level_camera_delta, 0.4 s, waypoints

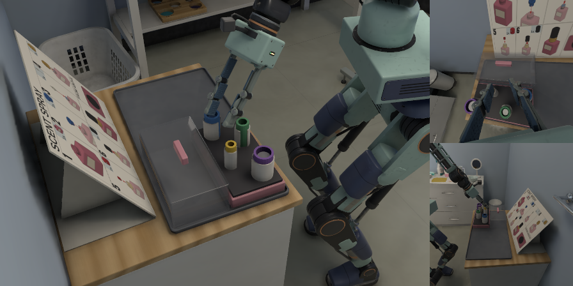R -4 645 762, -45 80 -41, -68 0 73, 43. Camera 803, -2 69 72, 100 3 0

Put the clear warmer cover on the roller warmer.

R422508451499540502500
